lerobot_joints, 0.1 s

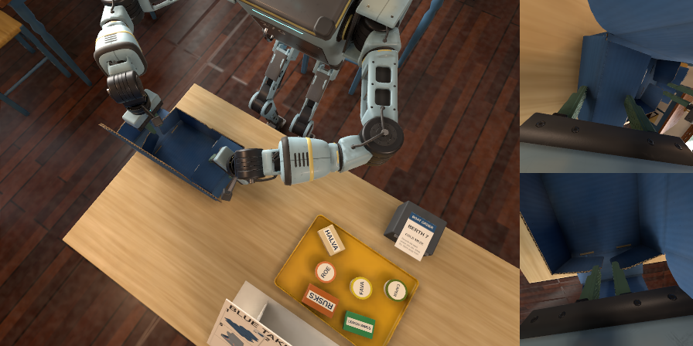R joints 119 35 -85 86 88 -93 -42, 583 -200 83, 1 1 -100, 100 4 1, 21. L joints 120 32 -91 85 109 -63 49, 582 65 88, 1 -53 -85, 0 -85 53, 68. Torso joints 346. Base. Camera 776 349 946, -26 -20 -94, -54 84 -2
{"right_j1.pos": 119.4, "right_j2.pos": 35.2, "right_j3.pos": -84.7, "right_j4.pos": 85.7, "right_j5.pos": 88.3, "right_j6.pos": -93.3, "right_j7.pos": -41.7, "right_grip.pos": 19, "left_j1.pos": 120.2, "left_j2.pos": 32.1, "left_j3.pos": -90.6, "left_j4.pos": 85.3, "left_j5.pos": 109.2, "left_j6.pos": -63.1, "left_j7.pos": 48.5, "left_grip.pos": 61, "t1.pos": 345.7, "forward.pos": 0.0, "left.pos": 0.0, "turn_left.pos": 0.0}

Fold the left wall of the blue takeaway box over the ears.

{"right_j1.pos": 118.8, "right_j2.pos": 35.0, "right_j3.pos": -85.0, "right_j4.pos": 85.3, "right_j5.pos": 88.1, "right_j6.pos": -92.9, "right_j7.pos": -42.0, "right_grip.pos": 20, "left_j1.pos": 124.5, "left_j2.pos": 27.2, "left_j3.pos": -95.7, "left_j4.pos": 83.0, "left_j5.pos": 107.0, "left_j6.pos": -67.2, "left_j7.pos": 52.7, "left_grip.pos": 61, "t1.pos": 345.9, "forward.pos": 0.0, "left.pos": -0.1, "turn_left.pos": 0.0}
